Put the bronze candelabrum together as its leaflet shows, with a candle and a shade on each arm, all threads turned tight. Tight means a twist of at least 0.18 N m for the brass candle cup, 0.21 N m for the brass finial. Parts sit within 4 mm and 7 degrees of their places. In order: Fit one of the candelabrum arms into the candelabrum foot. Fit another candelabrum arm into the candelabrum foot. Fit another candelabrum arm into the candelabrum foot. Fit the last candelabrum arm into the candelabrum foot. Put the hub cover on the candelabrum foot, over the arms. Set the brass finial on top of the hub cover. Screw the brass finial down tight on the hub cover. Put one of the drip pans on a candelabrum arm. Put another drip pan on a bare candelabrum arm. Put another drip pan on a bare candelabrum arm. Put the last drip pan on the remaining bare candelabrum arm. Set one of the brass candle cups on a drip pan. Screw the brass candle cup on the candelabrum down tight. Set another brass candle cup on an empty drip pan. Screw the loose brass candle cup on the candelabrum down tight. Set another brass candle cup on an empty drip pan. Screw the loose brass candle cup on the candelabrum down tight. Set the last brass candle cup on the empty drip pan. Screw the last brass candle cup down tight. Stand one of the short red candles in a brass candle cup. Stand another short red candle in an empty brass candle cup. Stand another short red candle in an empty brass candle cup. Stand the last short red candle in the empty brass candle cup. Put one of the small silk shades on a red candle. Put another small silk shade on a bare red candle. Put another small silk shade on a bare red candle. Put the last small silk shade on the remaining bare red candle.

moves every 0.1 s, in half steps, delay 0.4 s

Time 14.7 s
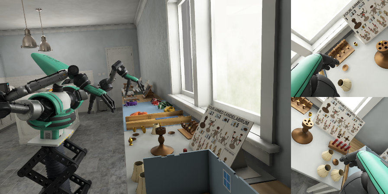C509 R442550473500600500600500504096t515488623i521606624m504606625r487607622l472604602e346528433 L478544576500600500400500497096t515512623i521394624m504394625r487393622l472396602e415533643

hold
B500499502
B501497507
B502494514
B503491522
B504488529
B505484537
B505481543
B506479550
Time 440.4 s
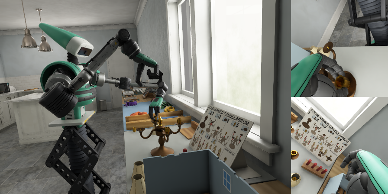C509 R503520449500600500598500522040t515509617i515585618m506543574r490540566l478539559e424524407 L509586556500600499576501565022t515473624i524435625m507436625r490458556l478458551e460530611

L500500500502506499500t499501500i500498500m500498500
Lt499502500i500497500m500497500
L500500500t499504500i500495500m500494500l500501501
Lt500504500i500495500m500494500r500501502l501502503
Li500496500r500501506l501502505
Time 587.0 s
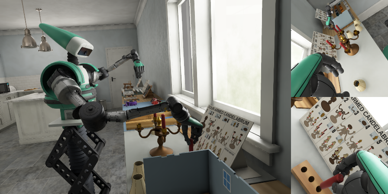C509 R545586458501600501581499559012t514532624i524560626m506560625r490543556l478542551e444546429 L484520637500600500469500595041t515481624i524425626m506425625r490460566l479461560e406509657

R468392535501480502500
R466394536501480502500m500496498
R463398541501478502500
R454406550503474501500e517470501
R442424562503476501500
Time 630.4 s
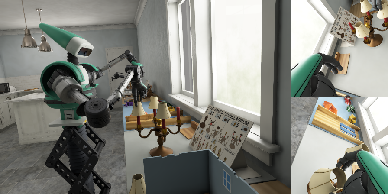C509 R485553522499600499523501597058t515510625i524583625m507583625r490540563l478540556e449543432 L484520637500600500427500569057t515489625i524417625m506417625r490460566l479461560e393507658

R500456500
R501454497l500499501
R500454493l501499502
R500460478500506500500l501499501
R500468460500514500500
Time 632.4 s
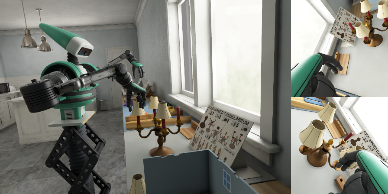C509 R484554477499600500574501567058t515510625i524583625m507584625r490540566l479539559e407509401 L484520637500600500427500569057t515489625i524417625m506417625r490460566l479461560e393507658

R498586425499534498500
R497586426499534498500
R496586428499534498500
R497584430499534498500
R498580432499534498500
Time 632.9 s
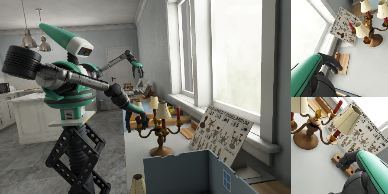C509 R484576458499600501591501542058t515510625i524583625m507584625r490540566l479539559e400491403 L484520638500600500427500569057t515489625i524417625m506417625r490460566l479461560e393507658

R499572441497532499500
R500558452497528499500
R500544467499522498500
R501540476
R501538483
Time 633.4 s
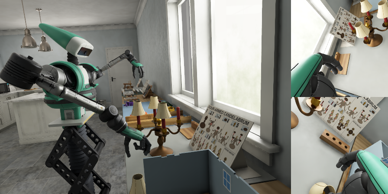C509 R483598441500600501599500513058t515510625i524583625m507584625r490540566l479539559e400500402 L483520637500600500427500569057t515489625i524417625m506417625r490460566l479461560e393507658

R499534491
R499526498
hold
hold
R500498500
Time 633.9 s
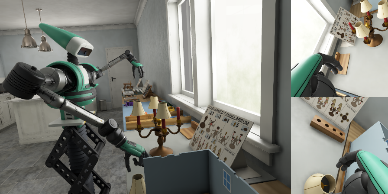C509 R483609435500600500600500503058t515510625i524583625m507584625r490540566l479539559e402506401 L483520637500600500427500569057t515489625i524417625m506417625r490460566l479461560e393507658

hold
R500506500
R499520503
R498532504
R498534501498500501500
R498530501
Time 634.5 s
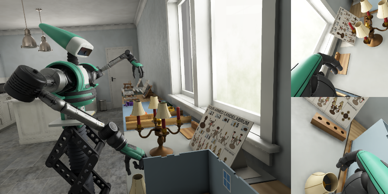C509 R483611435501600500600499503058t515510625i524583625m507584625r490540566l479539559e402508401 L483520637500600500427500569057t515489625i524417625m506417625r490460566l479461560e393507658

R500524500
R500516500
R500508500
hold
hold
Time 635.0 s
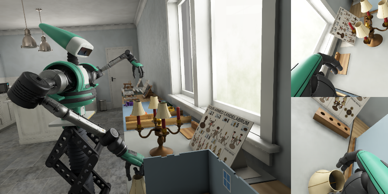C509 R483619435500600500600500503058t515510625i524583625m507584625r490540566l479539559e404514401 L484520637500600500427500569057t515489625i524417625m506417625r490460566l479461560e393507658

Rt500503500i500495500m500495500
Rt500508500i500490500m500490500
Rt500510500i500488500m500488500
Rt500511500i500495500m500494500
Rt500501499i499499499m500500499
Rt501506499i499498500m500498499r500500498l500500499
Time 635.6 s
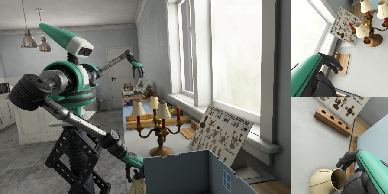C509 R483620435500600500600500503053t515512625i524580625m507581626r490540566l479539559e405515401 L484520637500600500427500569057t515489625i524417625m506417625r490460566l479461560e393507658

Ri499497500r500500497l500500497
Rt500507499i500496499m500496499r500500497
Ri500496499r500500497l501500498
Rr500500497l501501498
hold
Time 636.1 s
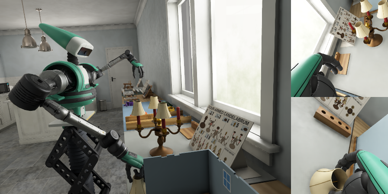C509 R483620435500600500600500503046t515515625i524576626m507575625r490540565l479539559e405515401 L484520637500600500427500569057t515489625i524417625m506417625r490460566l479461560e393507658

R500492500
R500478500r500501498l500501499
R500462500
R501456502
R503454505
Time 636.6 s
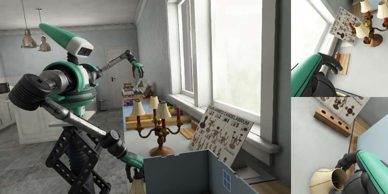C509 R483620435500600500600500503046t515515624i524576625m507575625r490540561l479540555e405514401 L484520637500600500427500569057t515489625i524417625m506417625r490460566l479461560e393507658

R507454510501496502500
R510448515501494502500
R513438520500490500500
R518422527500488500500
R521408532502486499500
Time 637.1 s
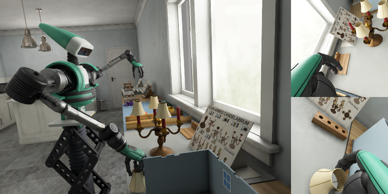C509 R484610436500600500600500503046t515515624i524576625m507575625r490541559l479541554e402507401 L483520637500600500427500569057t515489625i524417625m506417625r490460566l479461560e393507658

R523398535502486499500
R526394536500486500500
R526396536500486500500
R524396537501484502500
R524396537503484501500t502507500r499501499
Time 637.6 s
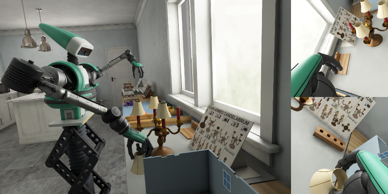C509 R488590442500600500599500513046t515515624i524576625m507575625r490541559l479541554e400498402 L484520637500600500427500569057t515489625i524417625m506417625r490460566l479461560e393507658

R525394538502486499500e507524496
R524396537500486500500
R525396538500484500500
R528398539503484501500
R532404546503482501500t499507499e601634515
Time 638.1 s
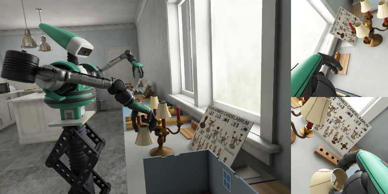C509 R494563452500600500596500527046t516515625i524576625m507575625r490541559l479541554e400496402 L484520637500600500427500569057t515489625i524417625m506417625r490460566l479461560e393507658

R538414554500480500500
R548426569498482501500
R554444582498486501500
R558460591500486500500
R560474595500486500500
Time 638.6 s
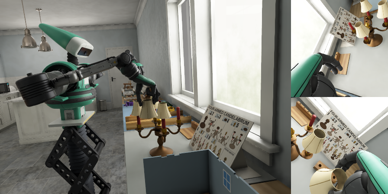C509 R501537462501600501591499541045t516515625i524576625m507575625r490542559l479541554e420522405 L483520637500600500427500569057t515489625i524417625m506417625r490460566l479461560e393507658

R560482595499486498500
R561486594501484497500
R563492595502484499500
R563500595502484499500
R564506594501486497500
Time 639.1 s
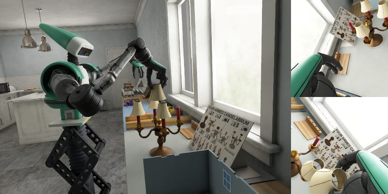C509 R515525484500600500585500553045t515515625i524576625m507575625r490542559l479541554e450527425 L484520638500600500427500569057t515489625i524417625m506417625r490460566l479461560e393507658

R563512593501486497500
R562520591501488497500
R559524586502488499500
R551522574503488498500
R541522559502490496500
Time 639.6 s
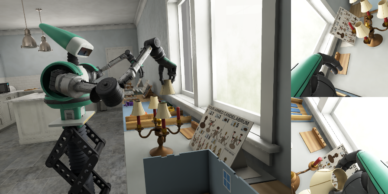C509 R531524509500600500576500564045t515515625i524576625m507575625r490542559l479541554e465523447 L484520637500600500427500569057t515489625i524417625m506417625r490460566l479461560e393507658

R531528540501494497500
R520532523
R508532509502500499500
R501526502
R501514497502500499500
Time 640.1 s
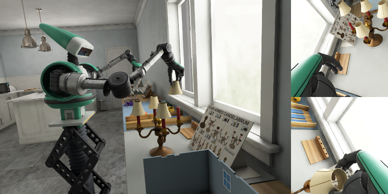C509 R544529529501600500569499572045t515515625i524576625m507575625r490542559l479541554e470519464 L484520638500600500427500569057t515489625i524417625m506417625r490460566l479461560e393507658

hold
hold
hold
R500510500
R499520498
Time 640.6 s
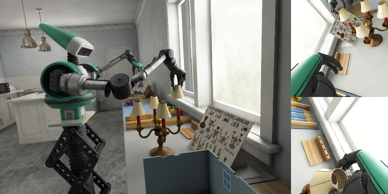C509 R545535531501600501569499573045t515515625i524576625m507575625r490542559l479541554e470522465 L484520637500600500427500569057t515489625i524417625m506417625r490460566l479461560e393507658

R501530497501500502500
R501532497t501507500
R501532497
R500530500e497508492
R498528501
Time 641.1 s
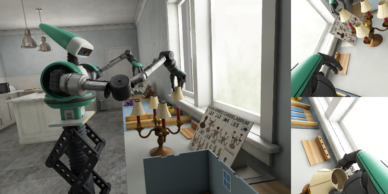C509 R545538531501600501569499573045t515515625i524576625m507575625r490542559l479541554e469524464 L484520637500600500427500569057t515489625i524417625m506417625r490460566l479461560e393507658

R498522501
R499516498
R502512499
R500512500
R500514500
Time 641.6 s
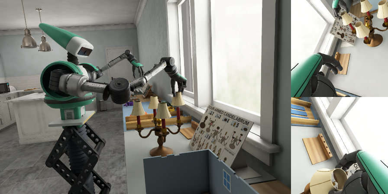C509 R545546531500600502569499573045t515515625i524576625m507575625r490542559l479541554e468527463 L484520637500600500427500569057t515489625i524417625m506417625r490460566l479461560e393507658

R499516498
R499518498
R500516500
R500512500
hold
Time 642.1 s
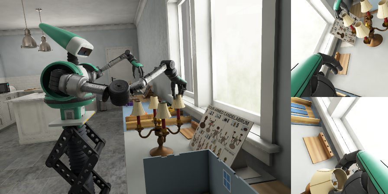C509 R546550531500600502569499573045t515515625i524576625m507575625r490542559l479541554e468529462 L484520637500600500427500569057t515489625i524417625m506417625r490460566l479461560e393507658

R500502500
hold
hold
Rt500505499i500497500m500498500
Rt500502500i500499500m500499500
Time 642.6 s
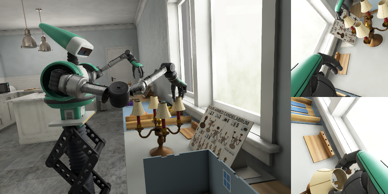C509 R546553531500600502569499573045t515515625i524576625m507575625r490542559l479541554e467531462 L484520637500600500427500569057t515489625i524417625m506417625r490460566l479461560e393507658

Rt500499500i500501500m500501500
Rt500499500m500501500
Rt500498500i500502500m500502500
Rt500498500i500503500m500503500
R497500499498500501500t500495500i500506500m500507500r500500501l500500501
Rt500497500r500500502
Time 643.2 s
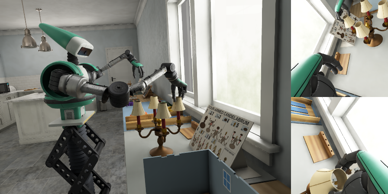C509 R546553531500600502569499573048t515513625i524577625m507576625r490542559l479541554e467531462 L484520637500600500427500569057t515489625i524417625m506417625r490460566l479461560e393507658

R500500500t500499500l500500502
Rr500500502l501498503
R500496500r500500502l501498503
R500484500r500500502l501499503
R500468500r500500502l500500502
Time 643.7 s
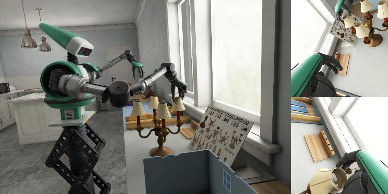C509 R545553531500600501569499573058t515509625i524583625m507583625r490541561l478541555e467531462 L484520637500600500427500569057t515489625i524417625m506417625r490460566l479461560e393507658

R500450500r500500502
R500436500r500500502
R500426500
R500426500r500499501
R498436501r500499501
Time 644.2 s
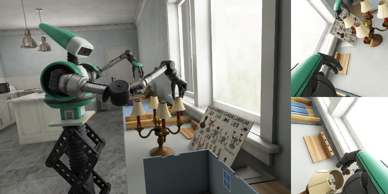C509 R546547531500600501569499573058t515510625i524583625m507583625r490541564l479539559e468528463 L484520637500600500427500569057t515489625i524417625m506417625r490460566l479461560e393507658

R500450500
R500466500
R499480498
R499492498
hold
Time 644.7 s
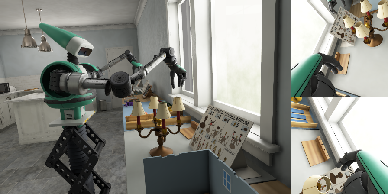C509 R546530531500600501569499573058t515510625i524583625m507583625r490540566l478539559e470519466 L484520637500600500427500569057t515489625i524417625m506417625r490460566l479461560e393507658

hold
hold
hold
hold
hold
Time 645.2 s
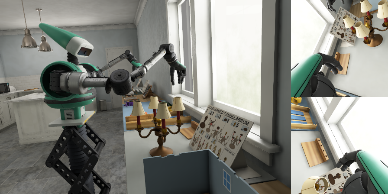C509 R545528531500600501569500573058t515510625i524583625m507583625r490540566l478539559e471517466 L484520637500600500427500569057t515489625i524417625m506417625r490460566l479461560e393507658

hold
hold
hold
hold
hold
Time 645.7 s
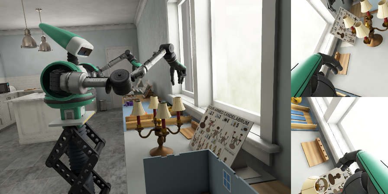C509 R545528531500600501569499573058t515510625i524583625m507583625r490540566l478539559e471517466 L484520637500600500427500569057t515489625i524417625m506417625r490460566l479461560e393507658

done
